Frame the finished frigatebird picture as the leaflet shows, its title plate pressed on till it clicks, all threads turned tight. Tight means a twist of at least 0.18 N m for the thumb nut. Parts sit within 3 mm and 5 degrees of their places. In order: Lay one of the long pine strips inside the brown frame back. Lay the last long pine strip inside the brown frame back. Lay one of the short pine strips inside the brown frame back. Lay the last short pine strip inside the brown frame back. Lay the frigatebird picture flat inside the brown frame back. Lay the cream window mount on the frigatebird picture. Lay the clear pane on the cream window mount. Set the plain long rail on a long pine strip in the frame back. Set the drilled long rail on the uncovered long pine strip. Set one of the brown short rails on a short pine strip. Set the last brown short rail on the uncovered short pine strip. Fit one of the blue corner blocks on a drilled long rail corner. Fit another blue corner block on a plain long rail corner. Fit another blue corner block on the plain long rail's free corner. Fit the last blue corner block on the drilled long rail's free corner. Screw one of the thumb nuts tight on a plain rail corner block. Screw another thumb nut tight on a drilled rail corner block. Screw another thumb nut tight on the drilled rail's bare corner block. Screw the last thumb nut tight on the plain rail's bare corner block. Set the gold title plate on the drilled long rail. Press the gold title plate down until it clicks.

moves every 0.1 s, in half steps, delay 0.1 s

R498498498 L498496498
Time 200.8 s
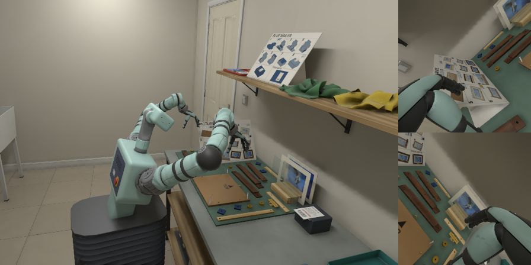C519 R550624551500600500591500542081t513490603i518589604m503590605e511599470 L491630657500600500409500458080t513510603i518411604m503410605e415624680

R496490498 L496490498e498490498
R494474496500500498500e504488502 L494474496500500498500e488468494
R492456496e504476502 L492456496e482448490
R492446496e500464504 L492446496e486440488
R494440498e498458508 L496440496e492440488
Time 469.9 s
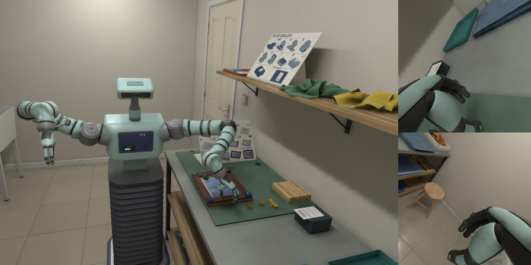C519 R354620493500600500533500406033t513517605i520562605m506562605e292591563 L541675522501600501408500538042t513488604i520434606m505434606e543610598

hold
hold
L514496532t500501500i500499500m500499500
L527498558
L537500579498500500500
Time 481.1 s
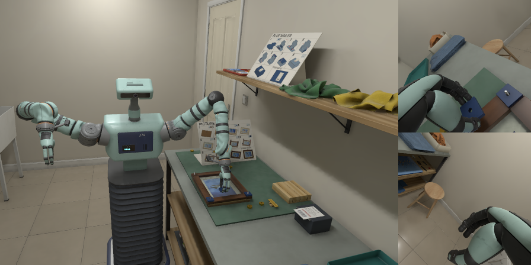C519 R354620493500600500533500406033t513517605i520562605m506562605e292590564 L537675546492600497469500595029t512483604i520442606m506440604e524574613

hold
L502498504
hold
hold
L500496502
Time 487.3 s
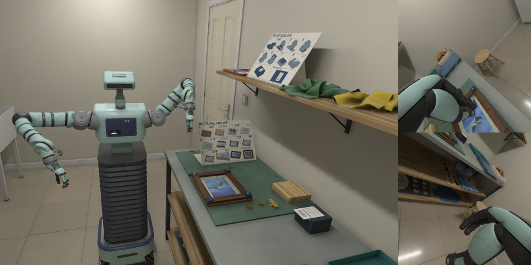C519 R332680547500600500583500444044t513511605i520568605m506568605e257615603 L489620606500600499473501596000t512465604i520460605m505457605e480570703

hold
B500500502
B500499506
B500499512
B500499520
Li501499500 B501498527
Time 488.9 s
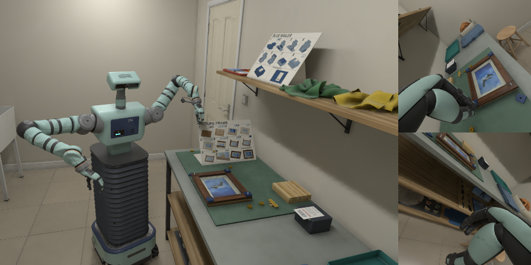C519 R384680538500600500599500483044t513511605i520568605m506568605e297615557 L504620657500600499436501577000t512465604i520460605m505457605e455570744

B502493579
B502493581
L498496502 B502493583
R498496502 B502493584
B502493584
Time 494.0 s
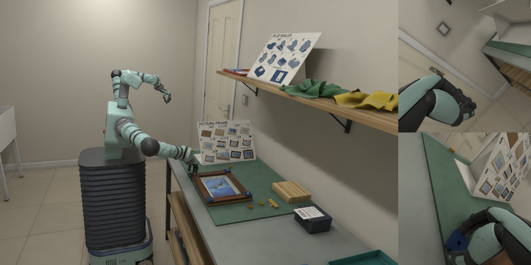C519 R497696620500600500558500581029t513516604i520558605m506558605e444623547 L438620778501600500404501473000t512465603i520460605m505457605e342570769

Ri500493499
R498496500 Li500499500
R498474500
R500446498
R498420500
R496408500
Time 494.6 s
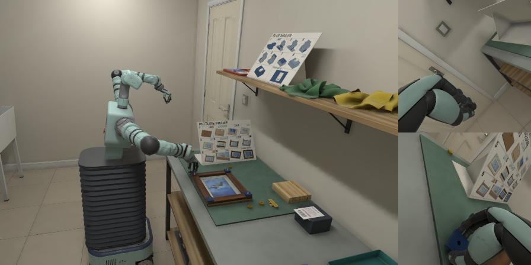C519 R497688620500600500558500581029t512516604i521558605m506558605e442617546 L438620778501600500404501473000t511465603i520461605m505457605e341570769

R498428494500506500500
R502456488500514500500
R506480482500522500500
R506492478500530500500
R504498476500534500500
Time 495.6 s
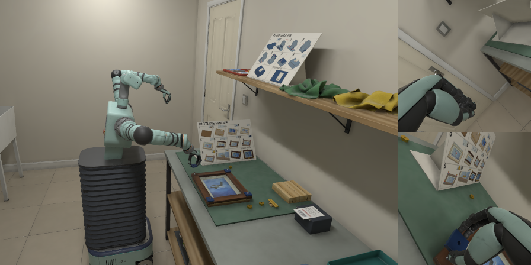C519 R499676610500600500588500547029t512516604i521558605m506558605e436607544 L438620778501600500404501473000t511465603i520461605m505457605e341570769

R502500480500528498500
R500498486500520498500
R500496494500510500500
R498496498
R498498500
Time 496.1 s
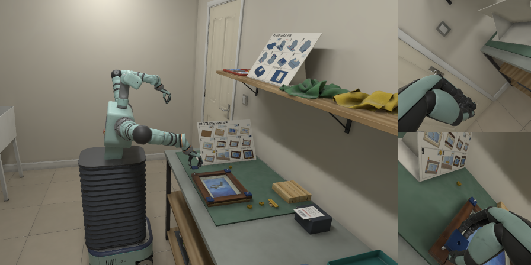C519 R500676607500600500595500530029t512516604i521558605m506558605e435607544 L438620778501600500404501473000t511465603i520461605m505457605e341570769

hold
R498500500
R500512502
R500526502500498498500
R500524502
R500516500500498500500
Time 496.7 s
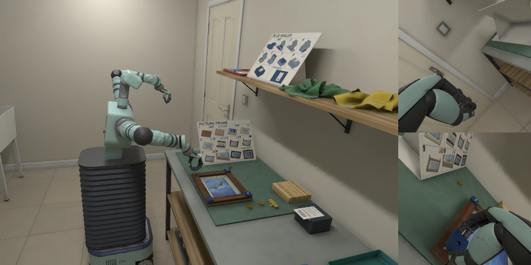C519 R501680607501600500595499531029t512516604i521558605m506558605e437610544 L438620778501600500404501473000t511465603i520460605m505457605e341570769

R498510500
R498504500
R500500498
R502500498
R500500502
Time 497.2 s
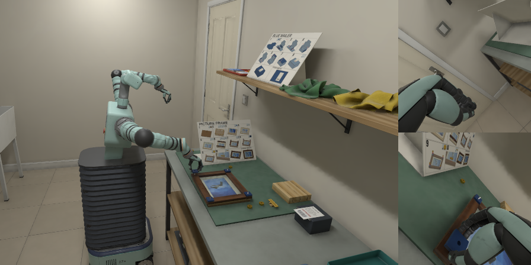C519 R501683607501600500595499532029t512516604i521558605m506558605e437611544 L438620778501600500404501473000t511465603i520460605m505457605e341570769

R496498504
R494498504
R492498500
R494498496
R496498494
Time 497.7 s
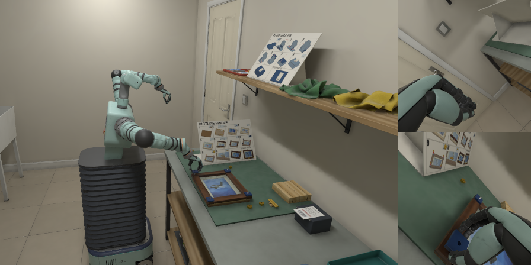C519 R501683607501600500595499532029t512516604i521558605m506558605e437611544 L438620778501600500404501473000t511465603i520460605m505457605e341570769

R498500496t502512498m499492497
R498500500
Lt501496500
hold
hold
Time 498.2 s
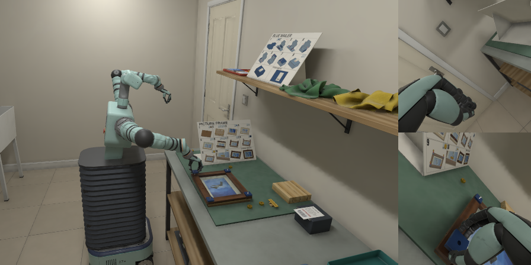C519 R501683607501600500595499532029t513516604i521558605m505558605e437611544 L438620778501600500404501473000t512465604i520460605m505457605e341570769

hold
R498504500502500500500
R498510498506498500500
R496514498
R496514500t501510499i499495499m500495499
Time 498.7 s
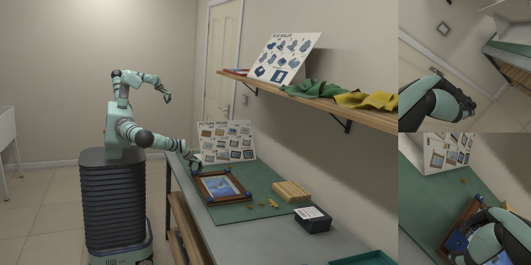C519 R501685607501600502595499533029t513516604i521558605m505558605e437612544 L438620778501600500404501473000t512464604i520459605m506457605e341570769

R496508500t500503500i500498500m500498500
Rt500499500i500501500m500501500
Rt500498500i500501500
R498498500t500498500i500502500m500501500 Lt500497499
Rt500497500i500502500m500502500
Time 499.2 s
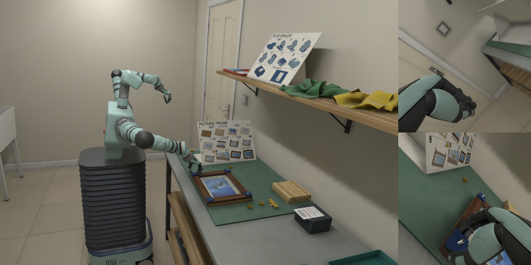C519 R501687607500600503595499533033t512514604i521560606m505560605e438613544 L438620778501600500404501473000t512464604i520459605m506457605e341570769

Rt500496500i500506500m500506500
Rt500498500m500507500
hold
hold
Ri499501500
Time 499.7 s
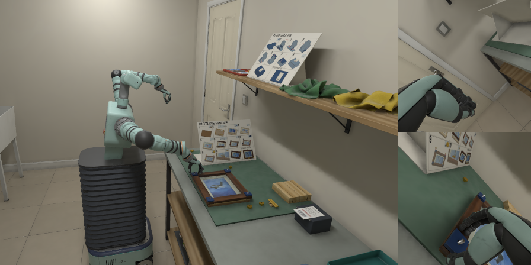C519 R501687607500600503595499533043t512512604i520567606m506567605e438613544 L438620778501600500404501473000t512464604i520459605m506457605e341570769

Li499501500
hold
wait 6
R502472498
R512448492
R540460477500496500500
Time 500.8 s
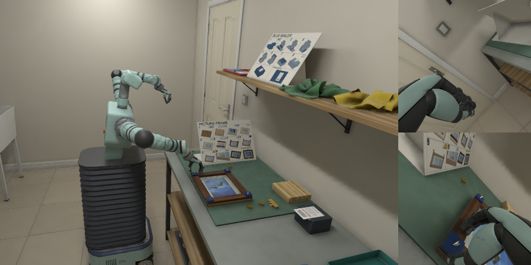C519 R502682606501600503595499533043t512512605i520567606m506567605e437610544 L438620778501600500404501473000t512464604i520458605m506457605e341570769

R569482459500492500500
R585494451498490500500
R589498447498490500500
R589498447498492500500
R587498447496492498500
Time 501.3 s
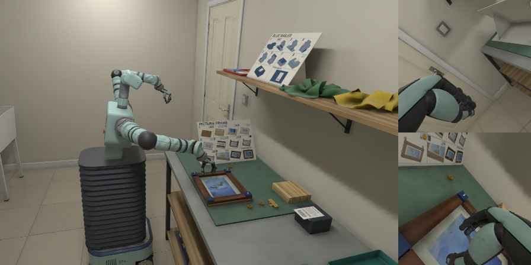C519 R525680594499600502592500540043t512512605i520567606m506567605e443616546 L438620778501600500404501473000t512464604i520458605m506457605e341570769

R585498449496492498500
R579504453498492498500
R554524467498494498500
R528542480e526532522
R510540492
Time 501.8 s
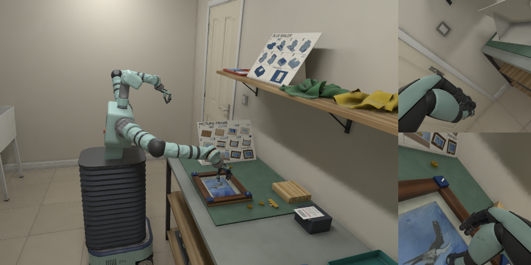C519 R542686583499600501589500546043t512512605i520567606m506567605e453627553 L438620778501600500404501473000t512464604i520458605m506457605e341570769

R500528498
R496520500
R496512502
R498504502
hold
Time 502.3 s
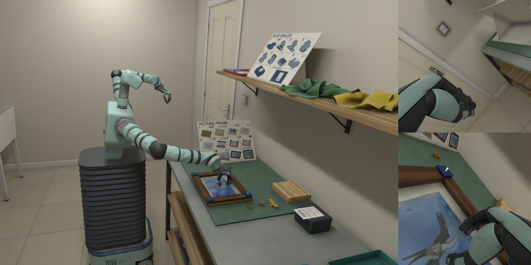C519 R542691583500600500589500546043t512512605i520567606m505567605e453630554 L438619778501600500404501473000t512464604i520458605m506457605e341570769

Rm500499500
Rt501501500
Ri501500500
R496502504
R496502506
R496502508
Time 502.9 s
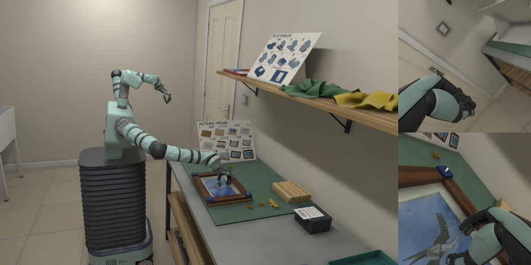C519 R542691583500600500589500546042t512512604i520566606m505566605e453630554 L438620778501600500404501473000t512464604i520458605m506457605e341570769

R496502508m500500501
R496502506
Rm500501501
hold
Rt502502500
R496498500
R488484496i499500500m500502501
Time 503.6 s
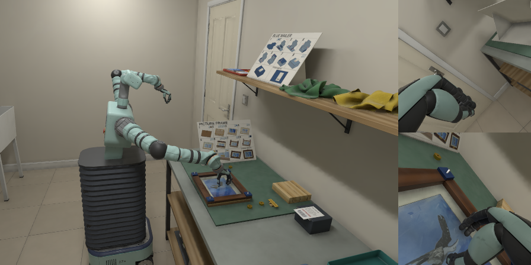C519 R542691584500600500589500546041t513512604i521566606m505566605e453630554 L438620778501600500404501473000t512464604i520458605m506457605e341570769

R476468488t501500500
R454466473t499499500m500501500
R439476463m500500499
R443484465
R458488475
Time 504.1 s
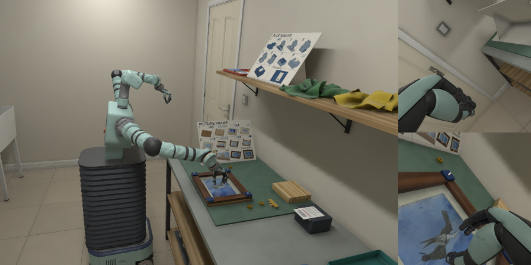C519 R532685578501600500589500546042t513513604i520566606m505567606e443620546 L438619778501600500404501473000t512464604i520458605m506457605e341570769

R478492488
hold
hold
hold
Ri500501500
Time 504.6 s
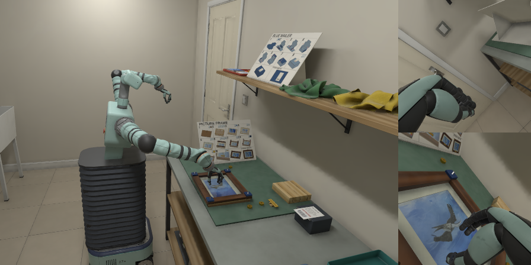C519 R528684576500600500589500546042t513512604i520566606m505567605e441618545 L438620778501600500404501473000t512464604i520458605m506457605e341570769

Rt513505501i501508500m500503501
Rt535524494i502527495m500517502
Rt545543481i502541486m500536498
Rt532557466i502541480m499551485
Rt505555461i501526484m498540484
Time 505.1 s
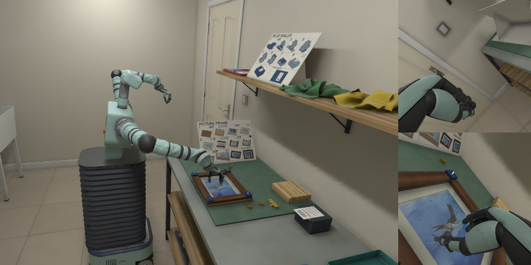C519 R528684576500600500589500546044t553539596i522598599m505592607e441618545 L438620778501600500404501473000t512464604i520458605m506457605e341570769

Rt489538472
Rt486520486i500507493m499509493 Lt500498499
Rt492509494m500507493
R498502500t496503499i500504496
R498522500
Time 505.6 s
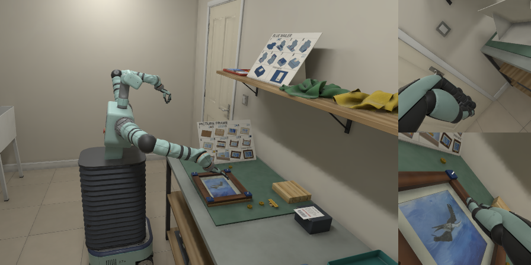C519 R528684576500600500589500546023t549587562i522619583m504627588e441618545 L438619778501600500404501473000t512464604i520459605m506457605e341570769

R498540500
R498540500
R498532500
R498520500
R498512502
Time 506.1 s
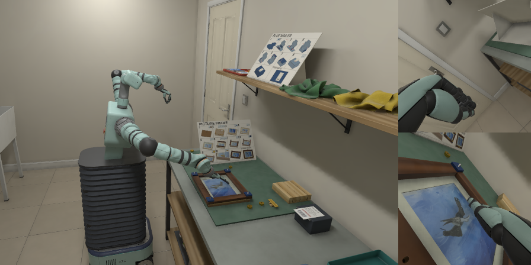C519 R528694576500600500589500546025t547587562i523621581m504629586e443624546 L438620778501600500404501473000t512464604i520459605m506457605e341570769

hold
R498498500
hold
hold
R498500500 Lt500497499
R498504500
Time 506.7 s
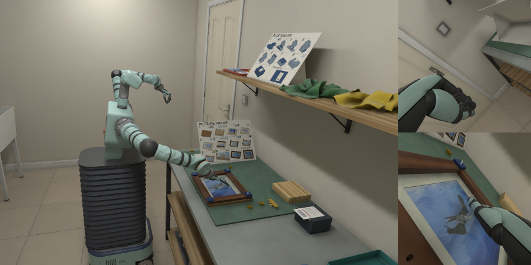C519 R528696576500600500589500546025t547587562i523621581m504629586e443624546 L438620778501600500404501473000t512464604i520459605m506457605e341570769

R498504502
R496504504
R496502504
R496500506
R496500508
